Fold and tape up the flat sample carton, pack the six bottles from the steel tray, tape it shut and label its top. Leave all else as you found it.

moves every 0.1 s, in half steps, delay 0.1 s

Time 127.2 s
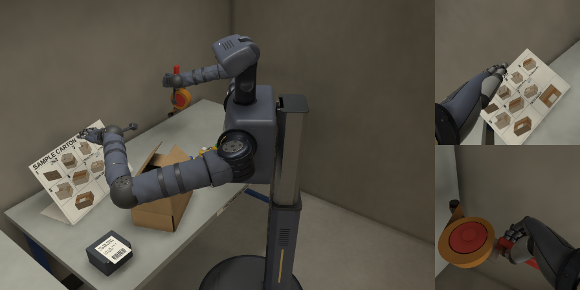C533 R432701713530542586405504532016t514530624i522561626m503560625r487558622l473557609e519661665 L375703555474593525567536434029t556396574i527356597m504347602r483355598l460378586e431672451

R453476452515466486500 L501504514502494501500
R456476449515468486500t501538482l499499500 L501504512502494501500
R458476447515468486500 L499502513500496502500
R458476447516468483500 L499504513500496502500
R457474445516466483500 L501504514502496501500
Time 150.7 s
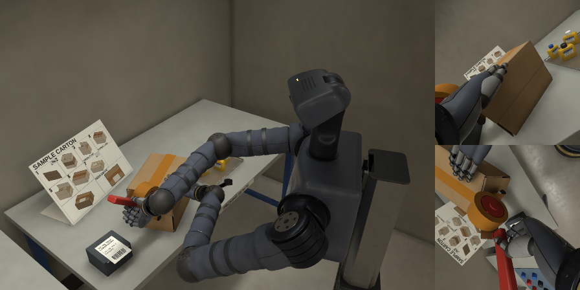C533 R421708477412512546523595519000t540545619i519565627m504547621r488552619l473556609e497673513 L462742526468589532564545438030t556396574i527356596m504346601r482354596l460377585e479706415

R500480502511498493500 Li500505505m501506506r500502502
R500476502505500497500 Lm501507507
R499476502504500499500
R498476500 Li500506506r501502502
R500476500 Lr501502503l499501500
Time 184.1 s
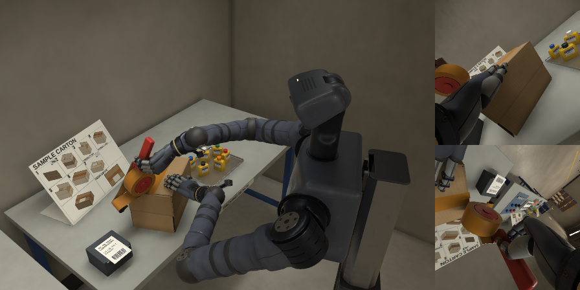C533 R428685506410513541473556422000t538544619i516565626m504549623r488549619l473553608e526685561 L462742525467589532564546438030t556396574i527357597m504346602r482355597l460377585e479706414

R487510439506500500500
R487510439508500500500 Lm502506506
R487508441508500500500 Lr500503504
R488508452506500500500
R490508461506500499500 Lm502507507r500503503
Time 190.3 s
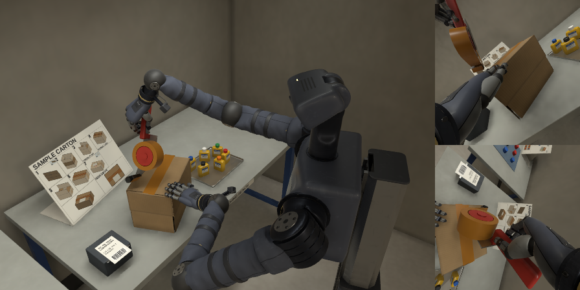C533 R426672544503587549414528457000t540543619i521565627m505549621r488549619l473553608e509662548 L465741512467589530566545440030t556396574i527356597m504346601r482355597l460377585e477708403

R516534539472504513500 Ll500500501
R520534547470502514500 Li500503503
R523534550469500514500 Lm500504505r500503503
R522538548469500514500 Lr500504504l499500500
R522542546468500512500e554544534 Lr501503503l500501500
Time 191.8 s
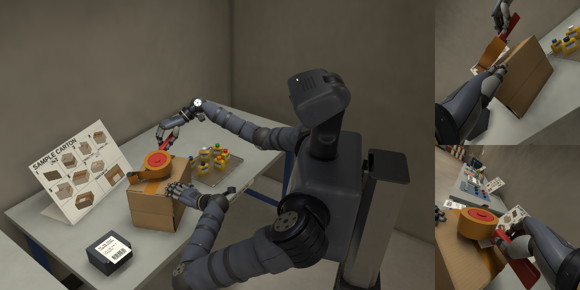C533 R438709570468591474415460465000t540542619i521565627m505548622r488549619l473553608e541698564 L465741512467589530566545440030t556396574i527356596m505346601r482355596l460377585e477708403

R505542511479500507500
R505540511480500509500 Lr500500502
R504530507485500506500 Li500503503m500505506r500500502
R503514503
R500502500 Li500504504r500501502
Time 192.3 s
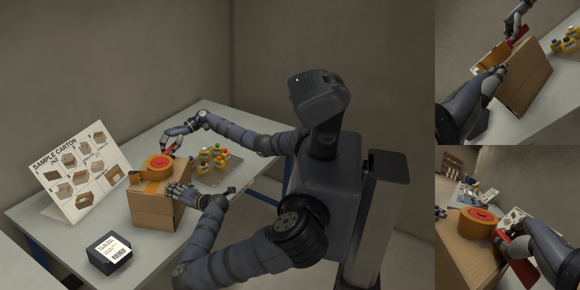C533 R439719572461582458419448474000t541543619i521565627m505548622r488549619l473553608e542704561 L465741512467590530566545440030t556396574i527356596m504346601r482354595l460377585e477708403

hold
R500500500500498500500 Lm501505506
Rt488528485m500497498 Lr500501502
Lr500501501
R500502500500500500500t496515494i500488497m500498499 Lm501505505r500502502
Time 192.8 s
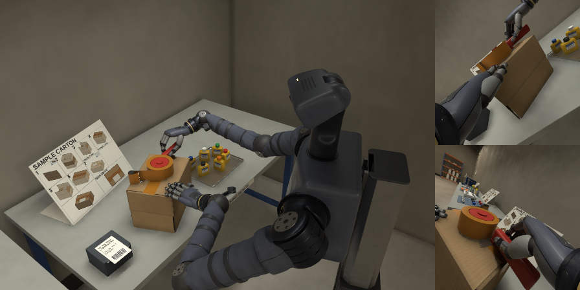C533 R439719572461582458419448474000t541543619i521565627m504548622r488549619l473553608e542704561 L465741512467589530566545440030t556396574i527356596m504346602r482354596l460377585e477708403

Rt500499500i500499500m501500500
Rt500498500i500501500m500502500r500502500l500502500 Lr500501501
Rt499497500i500503499m500503500r500503500l500503500 Lm500505505r500501501
Rt498497500i500504499m500504500r500505500l500505500 Li500504504
Rt497490502i500507499m500512501r500509500l499510501 Lm500505506r500502502
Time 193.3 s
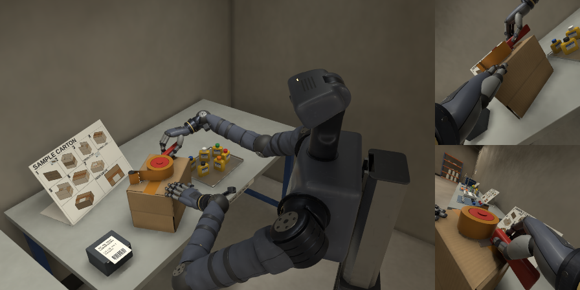C533 R439719573461582458419448474004t542540618i521567626m505550622r488551619l473555608e542704561 L465741512467589530566545440030t556396574i527357597m504346601r483354597l460377585e477708403

Rt487478505i500513499m500517502r500520502l500516501
Rt479477505i500510499m499520502r500517502l499515501 Li500504505
R498500500t483486504i500503500m499515502r500512502l500512500
Rt488495501r500508501l500509500 Lm500505505
Rt492500501i500497500m500504501
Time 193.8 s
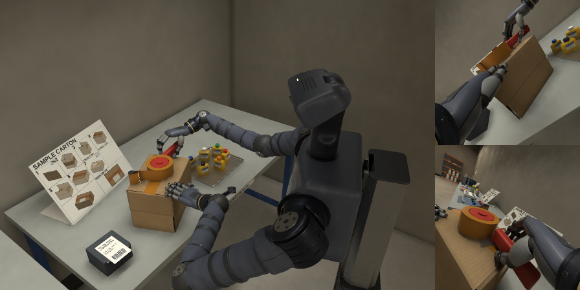C533 R439719572461582458419448474044t523517624i521578626m504573625r488571621l473574609e542704561 L465741512467589530566545440030t556396574i527357597m504347602r483355597l460377585e477708403

Rt491501500l500503500 Lr499502502
Rt491501500r500502500
Rt492500499m500501500
Li499503504
Rt495499500i501499500 Lr500502503
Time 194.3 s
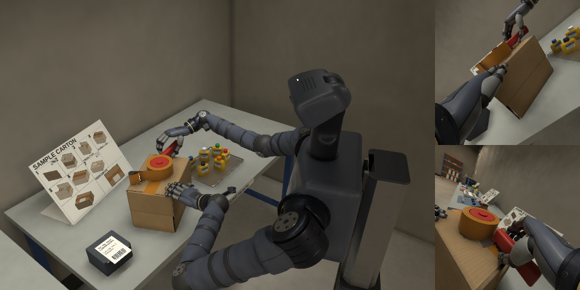C533 R439719572461582458419448474043t515518624i520577625m504576625r488576622l473578609e542704561 L465741512467589530566545440030t556396574i527357597m504347602r482355597l460377585e477708403

R501488504t496497500i501501500m500502500r500502500l500503500 Li500503503
R504466507t496496500m500502500 Li500507507m501505505
R506448509t498495500i501504500m500504500r500504500l500504500 Li500506506r500502502
R508444506500502498500t500496500i500503500 L500512498i500502502
R504456501500508492500t503498500m500503500r500503500l500502500 Li500502502
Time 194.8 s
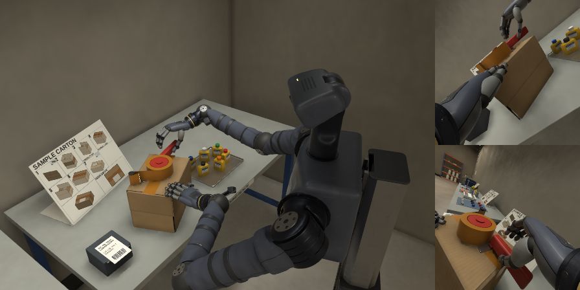C533 R440712574461582458419448474051t511513624i522579625m504579625r488579622l473582609e542702562 L465741512467589531566545440029t556396574i527357598m504347602r482356598l460377585e477708403

R499476496502518485500t504500500
R496490493503526479500t503500500i500501500r500502500l500502500
R496494491502530475500m500501500
R495494489502530475500t501499500i500502500m500501500
R495494489504530476500
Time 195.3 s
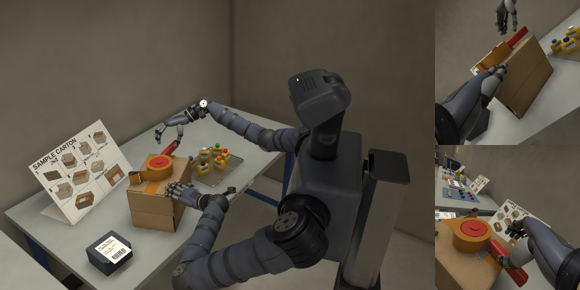C533 R440706572468589467407463491054t514512624i521581625m504581625r488582622l473585609e546700566 L465741512467589530566545440030t556396574i527357597m504347602r482355597l460377585e477708403

R495494489504530476500t501498500m500502500r500501500l500501500
R493494489502530475500m500501500
R493494489502528475500i500501500m500502500r500502500l500501500
R493494487502528475500t500499500m500501500
R493494489502530475500t500499500i500502500l500501500 Li500503503m500505506
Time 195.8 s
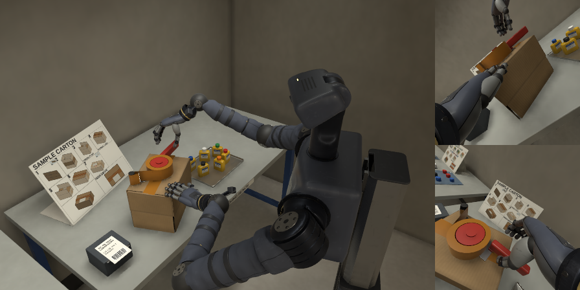C533 R440705570482595476402485516058t515510624i521583625m504583625r488584622l473586609e544696567 L465741512467589530566545440030t556396574i527357597m504347602r482355597l460377585e477708403

R493494489502530475500m500501500r500501500
R496496491503522481500t500499500
R497500497502510491500
R498500500 Lr500502502
R500502502500500500500
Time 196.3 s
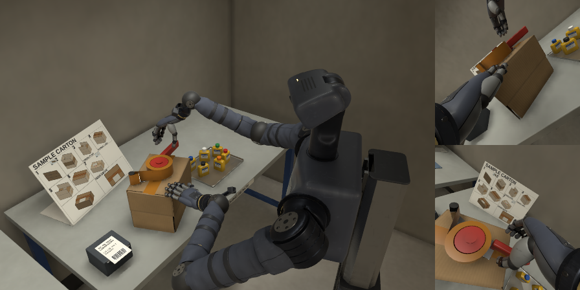C533 R439704568492598480406500534060t515509624i521585625m504584625r488585622l473587609e538692566 L465741512467589530566545440030t556396574i527357597m504346602r482355597l460377585e477708403

hold
R494518501500504498500
R484548504499514494500
R483566504499516494500
R488564503 Lr501502503
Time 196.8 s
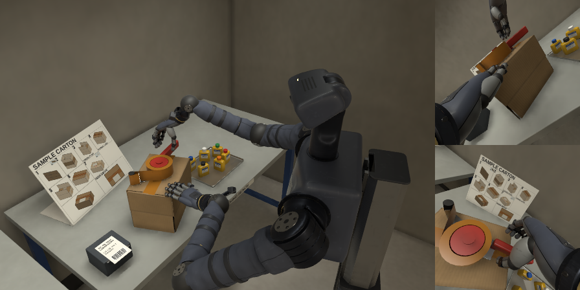C533 R438710568494598480408502540060t515509624i521585625m504584625r488585622l473587609e537693565 L465741512467589530566545440030t556396574i527357597m504346602r482355597l460377585e477708403

R497544503
R500520502
Lr500502502
Lr500501501
Rt500505500i500495500m500495500r500495500l500495500
Lr500502502
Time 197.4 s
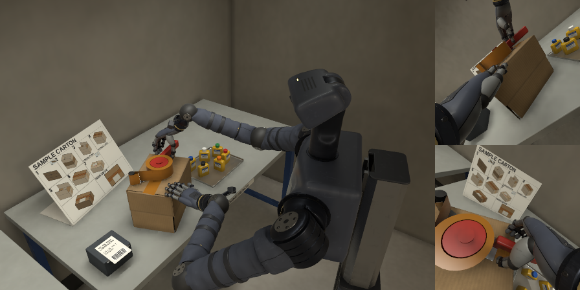C533 R437718569494598480409503542060t515509624i521585625m504584625r488585622l473587609e538697563 L465741512467589530566545440030t556396574i527357597m504346602r483355597l460377585e477708403

Rt500505500i500495500m500495500r500495500 Lr500502503
Rt500504500i500495500m500495500r500495500l499496500
Rt500504500i500495500m500495500r500495500l499496500
Rt500504500i500495500m500495500r500495500l500496500 Lr500505505
R498502500t500504500i500495500m500495500r500495500l500495500 Lr500502502
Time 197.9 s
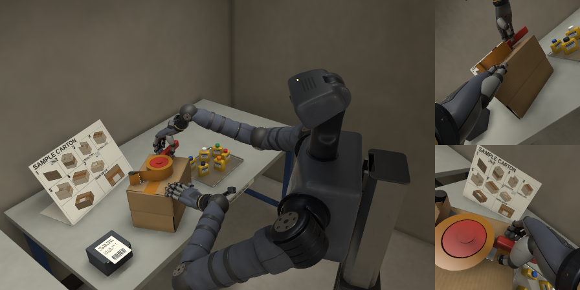C533 R437718569494598480409502542046t515516624i521577626m504577625r488577622l472579609e538697563 L465741512467589530566545440030t556396574i527357597m504346602r483355598l460377585e477708403

Rt500504500i500495500m500495500r500495500l500495500 Lm500506505r500505505
Rt500504500i500495500m500495500r500495500l500495500 Lr500502502
Rt500504500i500494500m500495500r500495500l500495500 Lr500501501
Rt500504500i500494500m500495500r500494500l500495500 Lm500506506r500502501
Rt500504500i500494500m500495500r500495500l500495500
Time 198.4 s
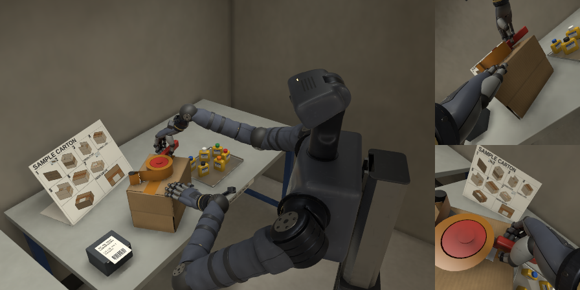C533 R437718569494598480409503542033t515521624i521569626m504569625r488570622l473572609e538697563 L465741512467589530566545440029t556396574i527357597m504347602r482355597l460377585e477708403

Rt500505500i500494500m500495500r500494500l500495500
Rt499505500i500494500m500495500r500494500l500495500 Lr500503503
Rt499505500i500494500m500495500r500494500l500495500
Rt500502500i500498500m500495500r500497500l500495500 Lm500506507
Ri500498499m500499499l500493500 Li500502503
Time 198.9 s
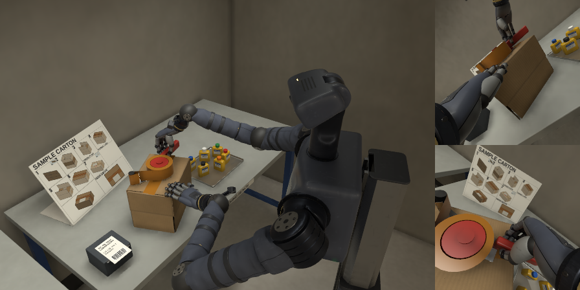C533 R437718569494598480409502542020t515527625i521561626m504562626r488562622l472564609e538697563 L465741512467589530566545440029t556396574i527357597m504347602r482356597l460377585e477708403

Rt501517495i499491497m500497498r500497499l500494500
Rt503531489i499484494m500494497r500495498 Lm500505506
Rt505540481i499479491m501490496r500494498l501497499 Li500502502
R500500500500502500500l501496499 Li500501502r500503504
Rt504539482i498479491m501490496
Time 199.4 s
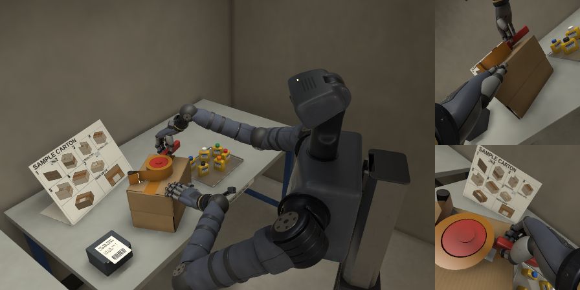C533 R437718569494598480409503542016t516528624i522559625m504560625r487560622l472559610e538697563 L465741512467589531566545440030t556396574i527356597m504347602r482356597l460377585e477708403

R498500500i495479491r501495498l500498499 Lm501505506r500503504
Rm500491496r501495498l500498499 Li500503503r500502503
Li500504504m501504505
Li500503503m500505505
Li500502502r500501502
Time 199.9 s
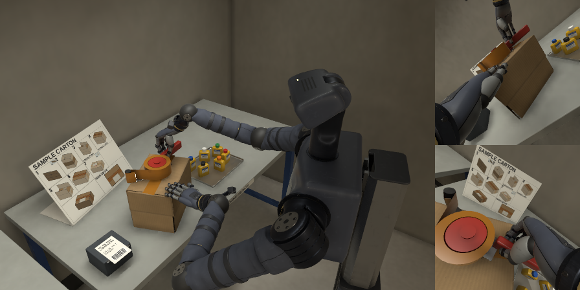C533 R437718569493598480409502542016t516529624i518560625m505559625r488558621l473557609e538697563 L465741512467589530566545440030t556396574i527356597m505346602r482355597l460377585e477708403

hold
Lm500505504r500501501
R499502502 Lm500506505
hold
Rt502539482i502477490r500497499 Li500503503
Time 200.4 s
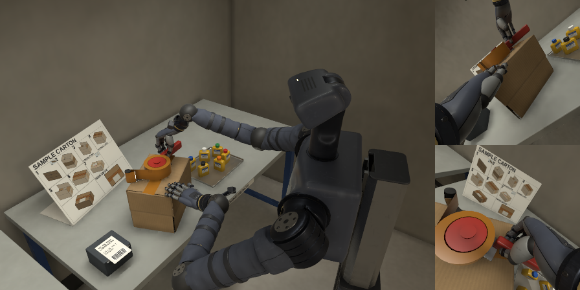C533 R437718569493598480409502542016t516529624i518560625m505559625r488558621l473557609e538697563 L465741512467589530566545440030t556396574i527356596m504346601r482354597l460377585e477708403

Lm500504505
Lr500502502
R498498500501500498500 Li499503504
R494476493513500493500 Lm500507507r500503503
R492450484526500489500 Lm500506507
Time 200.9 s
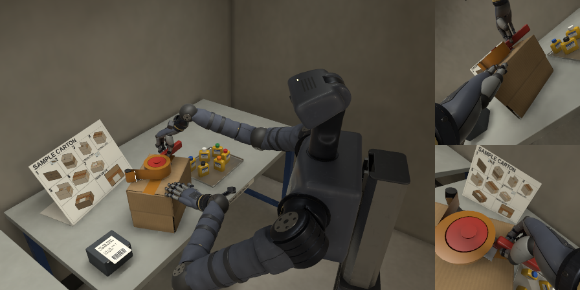C533 R437718569494598481409503542016t515529624i516560625m504559625r487558621l473556609e537697563 L465741512467590530566545440030t556396574i527356596m504346601r482354597l460377585e477708403

R488436476532500488500e460456498 Lm501507507r500503503
R487436472533500485500 Li500503503m501507507
R486438470533502485500 Lm501506507
R485440467533502485500 Li500503503m501506507
R484442463533500485500t502539482i504476490 Lr500503503
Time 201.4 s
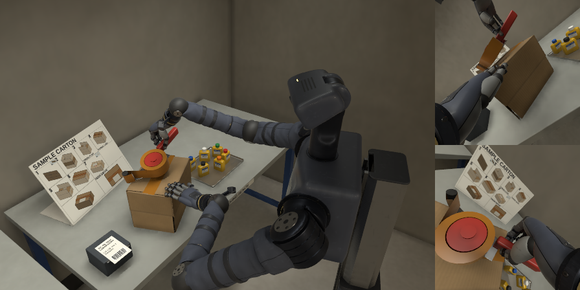C533 R435703564505600509410501543016t515529624i516560625m504559625r487558621l473556608e527687561 L465741512467589530566545440029t556396574i526357597m504347602r482355597l460377585e477708403

R482444461535500483500
R481448457535500483500 Li501503503
R480448453533500485500i503475489m500492497r500498500 Lr500503504
R479446452533500485500
R480442453531500486500
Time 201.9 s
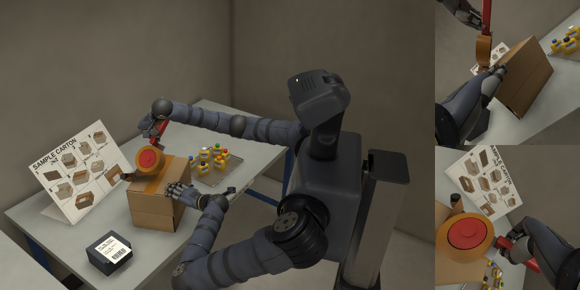C533 R431689554518590540410499543015t516529624i518560626m504559625r487557621l473556608e513675551 L465741512467589531566545440029t556396574i527357597m505347602r482356598l460377585e477708403

R483426457526498487500t498539482i498479491r501497499 Lm500506506r500502503
R484416463520498491500
R490440478513500495500i496481492 Lm500505506r500502502
Li500502503r501505505
R500498502
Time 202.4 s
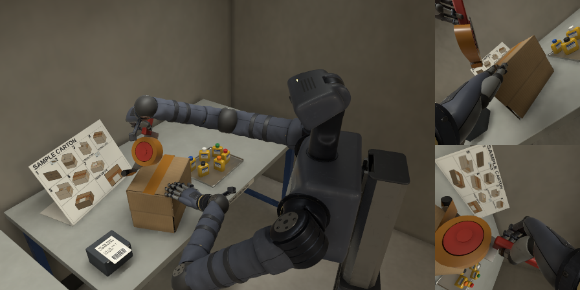C533 R427671545526577559410498543016t517528625i526559626m504559625r488559622l473557609e503662539 L465741512467589531566545440029t556396574i527357597m505347602r482355598l460377585e477708403

Lm500507507r500502502
L502508500m500508507
R497498495500496498500 L506486500m500507506
R494498491503490497500 L509466504495500495500m500505504
R492492484509480494500 L510466506i499500500m500503503r500500499
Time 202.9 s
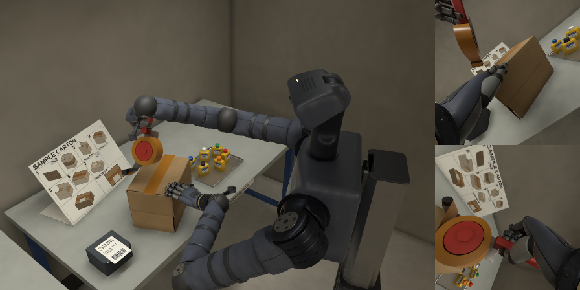C533 R427671545526576559409499542016t517528625i525559626m504559625r488559622l473557609e503662538 L465740512467590530566544440028t556396574i527358599m505349605r483356599l460377585e477708404

R492488477512472491500l501498500 L510476506i500498498m500497497r500499498e493486512
R491486471515466488500 L512486505i500498497m500496496r500498498
R491488471515466488500t498539481i495480491 L512488505m500495495
R491490473515466488500e504492509 L512488505
R492490475515468488500e507490511 L512488505i500501500
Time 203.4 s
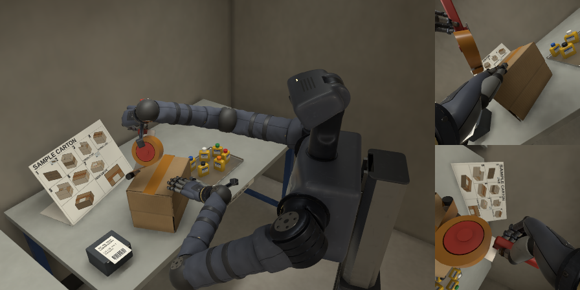C533 R423668540516566574402503518016t517529625i524559626m504559625r488559622l474557609e504661539 L468734514469591528567542439028t556396574i527358599m504349604r482355597l460377585e476705407

R494488475515468488500i497478490l502498499 L512490507i500501500
R495486472515468488500 L514490507i500497496
R495488470516470482500 L514490507
R495486470517474477500t497537482i499476489r500496499l501500500 L512488507
R494486468516478475500 L512488507
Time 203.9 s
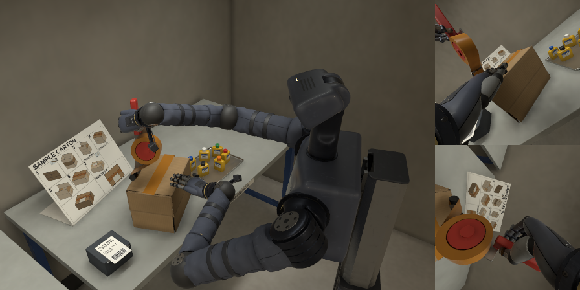C533 R421665533500552585402515490015t517530624i521561626m504560625r488558622l475556609e504659540 L471732515469591528567542439028t556396574i526360602m504347602r482355597l460377585e476705410

R496486468518478475500 L514490507
R499488465518478473500t498536483i504472488l498501500 L514490507
R503492464518478473500 L514490507
R505496462518478475500 L514488507
R506504457521476476500i499474489r501495498 L512488507
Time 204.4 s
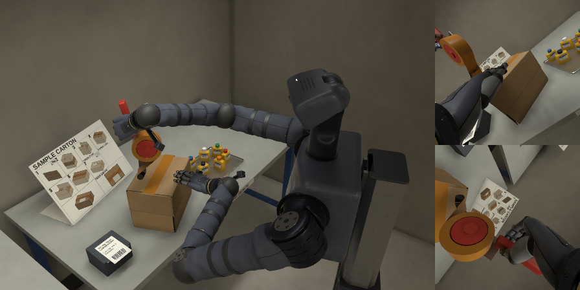C533 R419662525492538592412541475016t516530624i520562626m504560625r487558622l474557609e502654535 L474729518469591528567542439028t556396574i526360601m504347602r482355597l460377585e477705413

R509512452522474480500i498476490 L512490507
R511518448520472482500 L514490507
R515524445521472484500 L514490507
R518532442521472484500 L514490507
R520540441522472482500 L512490507e499492513
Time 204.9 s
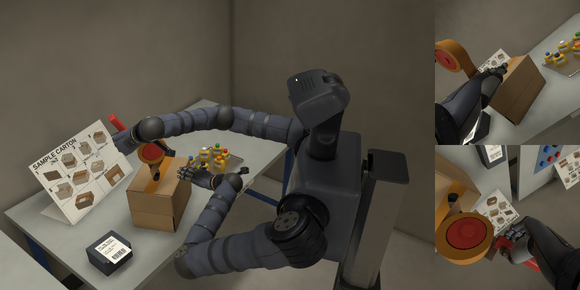C533 R421666512474523594428560465016t516530624i523561626m504560625r488558622l473557609e500655531 L477726520469591528567542439028t556396574i526359601m504347602r482355597l460377585e478704416

R522544441522474482500 L512488507
R522542449522476480500 L512488507
R521536460521476478500 L514490507
R520534464523476478500 L514490507
R520536464523476478500e495498487 L514490507
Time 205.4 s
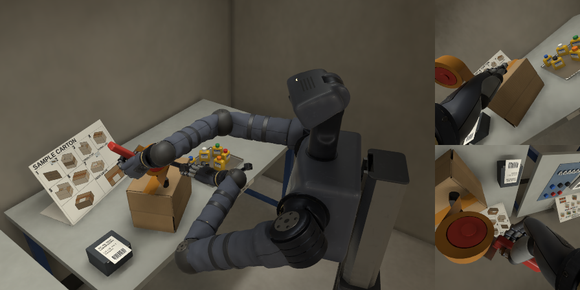C533 R425676498454511588449578464016t516530624i522562626m504560626r488558622l473557609e499659529 L480724522469591528567542439028t556396574i526359601m504347602r482355597l460377585e478703420

R521538462523476478500 L512488507e497488513
R521540462523478478500 L512488507i500501500e493482514
R523544461525478477500t496536483i497475488 L514490507i501497496e493480514
R523542461525478477500 L514490507e494480516
R523542461523476478500 L512488507e498486515
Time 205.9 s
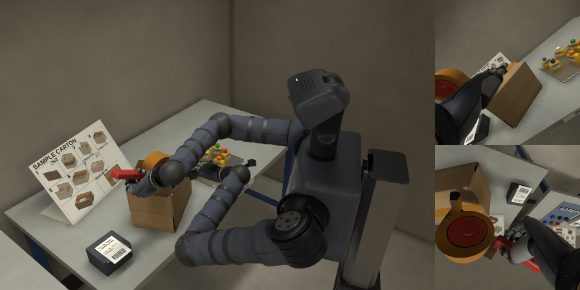C533 R430687488437503578472592474016t516530624i523562626m504560625r488558622l473557609e498660525 L484721524469591528567542439027t556396574i526361603m504347602r482355597l460377585e478700424

R525544461523476478500 L514490507e501494512
R524544463523478478500i496476490 L514490507i500497496
R522538464522480480500 L512490507
R515522478515486486500t496536483i498474489 L507492504i500501500
R506508492t496535484i504471487m501490495r500497499 Li500497496
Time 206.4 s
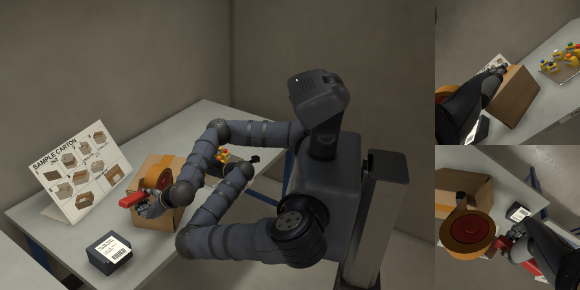C533 R435699477423502564495599490015t515531624i515563626m503560625r488556621l473557609e497663519 L487718526469591528567542439028t556396574i527359601m504347602r482355597l460377585e478698427

L502500500
hold
Rt495535484i500472488
Li500501500
R501496498504500499500 L502500500i500497496
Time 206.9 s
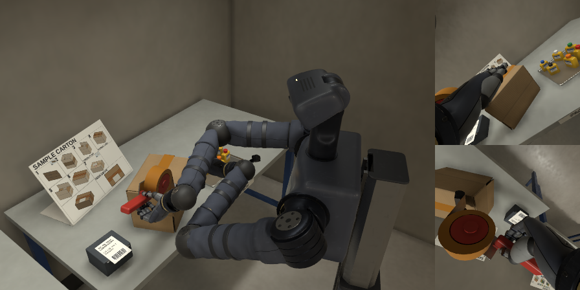C533 R436700476421503562498600492016t516530624i520562626m504560625r488557622l473557609e496663519 L487718526469591528567542439028t556396574i526359600m504347602r482355597l460377585e478698428

R503494497i501471487 L502500501
hold
L502498501
Rt494535484 Li500501500
Li501497496
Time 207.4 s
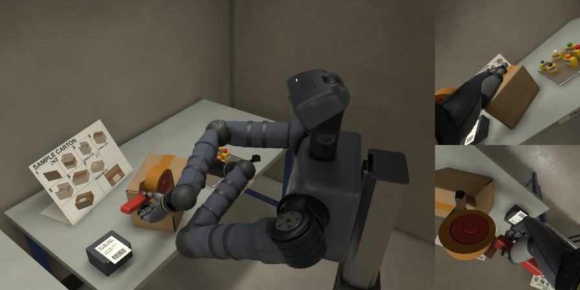C533 R436700476421503562498600493016t516531624i520563626m504560625r488557622l473557609e496663518 L488718526469591528567542439028t556396574i526359600m504347602r482355597l460377585e479698428

Rt494535483i499472488 Li501497496 B503500503
B512500516
B524501533
R491502496502500500500 B533501544
R488504495 L489504497 B532501542
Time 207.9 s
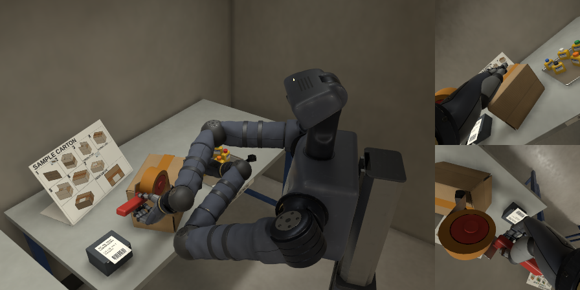C533 R432699471418502558498600493016t516531624i520562626m504560625r488557622l473557609e488663516 L480717523467590527569543442028t556396574i527360601m504347602r483355597l460377585e475698425

B523501530
hold
R519490503
L521494503
R511492501
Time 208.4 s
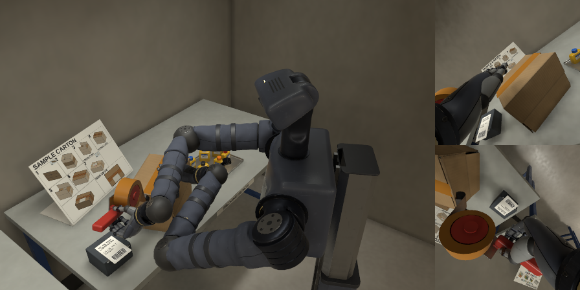C533 R418700460414503551499600493016t516531624i520563626m504560625r488557622l473557609e473663510 L461718517466591524575542448028t556396574i527360601m504347602r483355597l460377585e467698418

Rt493535483i499472487
hold
hold
Ri498474488
hold
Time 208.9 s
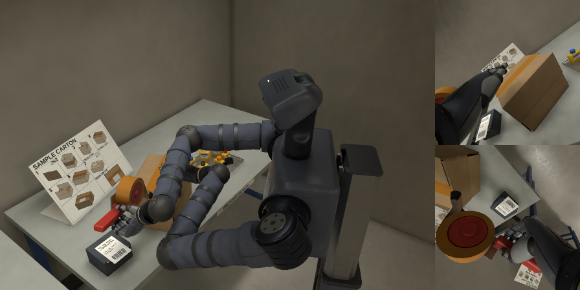C533 R418700460414503551499600493016t515530624i522562626m504560625r487558622l473557609e473663510 L462718517466591524575542448028t556396574i527360601m504347602r483355597l460377585e467698418

hold
L518534489514498507500
Ri499473488 L538564480528496513500e542580463
L546570478533496516500e551590456
L537558482529496515500i500501500e541562465
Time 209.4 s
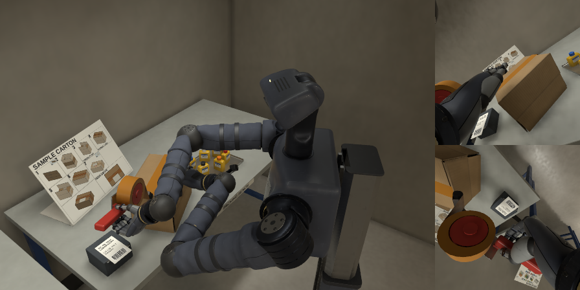C533 R419700460414503551499600492016t514530624i521562626m504560625r487557622l473557609e473663510 L467724515461586532573550454028t556396574i527359601m504347602r483355598l460377585e471706415

Ri496476490m501491496 L505540495505498505500i500497496
L473520509481502490500
Rt497537483i494479491 L454506516469504483500e486480518
Ri490485494 L453498516469504483500
Rt502539483m500493497 L471494509481502490500
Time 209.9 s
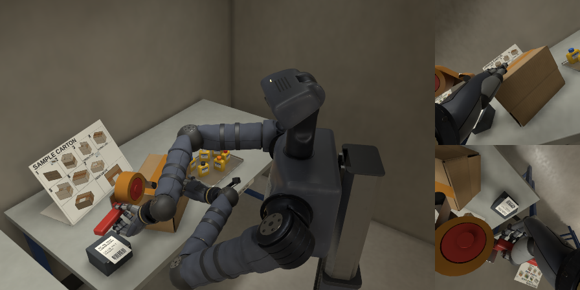C533 R419700460414502551499600493016t510527624i529557625m505559625r487559622l473559609e473663510 L466733515461587531573550454028t556396574i526360601m504347602r483355598l460377585e474711412

Ri495479491l501498500
Rt501535484i498472487m500490495l500499500 Li500501500
Rt499534485i498469486m500489495 L501500498500500500500i500497496
hold
L500500500
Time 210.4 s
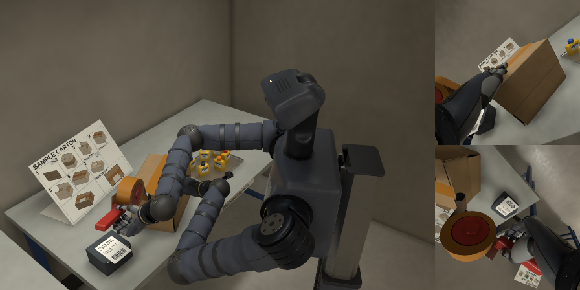C533 R419700460414502551498600493017t513531624i521564627m504561625r487557622l473556609e473663510 L462733516465591524575542449027t556396574i526361603m504347602r483355598l460377585e473708414

Le512514497
Li500501500e524528496
Rt500535484m501491496 Li501497496e528532497
R502514500508500498500e501516496 L502504500
R500534500516498496500e502540485 L502512500
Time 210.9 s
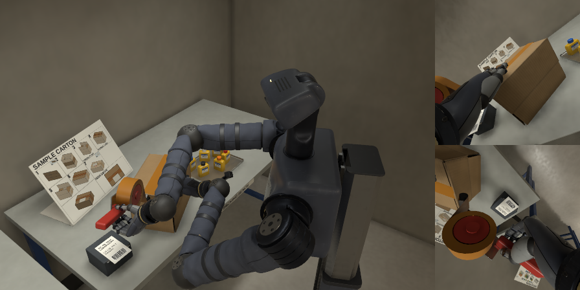C533 R419700460414503551499600493017t513530624i521564627m503560625r487557622l473556609e473663510 L462733516465591524575542449027t556396574i526361603m504347602r483355598l460377585e477713414

R500548498521496495500e504550483 L500516500e497498497
R501550498523496494500e506546482 L500518500
R503550497523498492500e509550479 L502518500i500501500
R502548500523498492500e511552479 L502518500i500497496
R502550500523498494500e514550480 L502518500i500497496
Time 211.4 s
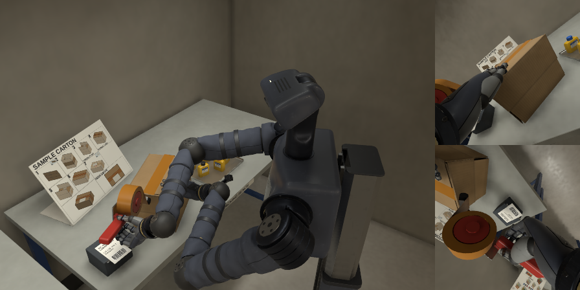C533 R419711460413499549504600509017t513530624i521564627m504560625r487556622l473556609e474675506 L462737516465591524575542449028t556396574i527360601m504347602r483355598l460377585e478714413

R502552500523496494500t501535484e514546480 L502518500
R501550498521496495500e514542480 L500516500
R501548498521496495500e515544480 L500518498i501498496
R502534500516498496500e513532486 L501516498i501499497
R500514502508500498500 Li501499498
